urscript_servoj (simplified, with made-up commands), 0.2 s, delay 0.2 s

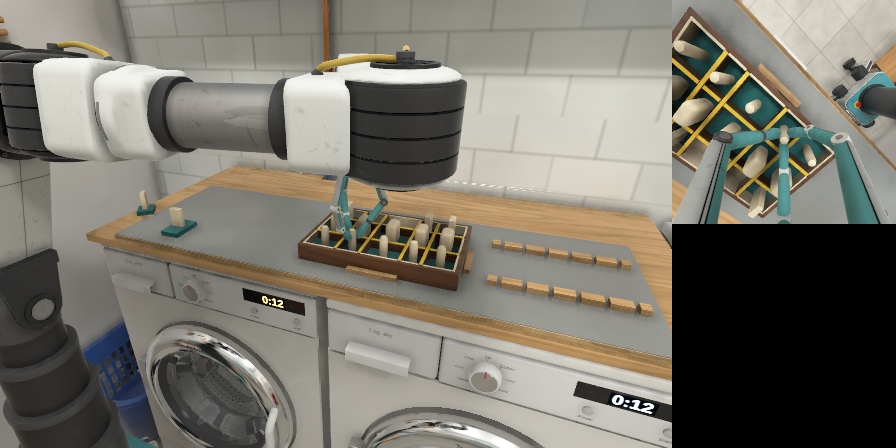R joints 83 90 -80 110 -89 90 97, 392 -426 71, 1 3 -100, -24 97 3, 11, tips 0 -11 199, 10 6 199, -11 6 199. Torso joints 342. Base. Camera -274 -678 427, 83 36 -43, 39 -92 -2
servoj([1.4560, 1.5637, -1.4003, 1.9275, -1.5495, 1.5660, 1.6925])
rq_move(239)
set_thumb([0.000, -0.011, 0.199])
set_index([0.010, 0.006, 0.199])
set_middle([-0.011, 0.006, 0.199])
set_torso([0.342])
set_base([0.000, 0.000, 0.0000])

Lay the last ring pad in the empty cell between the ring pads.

servoj([1.4472, 1.5639, -1.4052, 1.9276, -1.5544, 1.5530, 1.6920])
rq_move(248)
set_thumb([0.000, -0.011, 0.198])
set_index([0.009, 0.005, 0.198])
set_middle([-0.009, 0.005, 0.198])
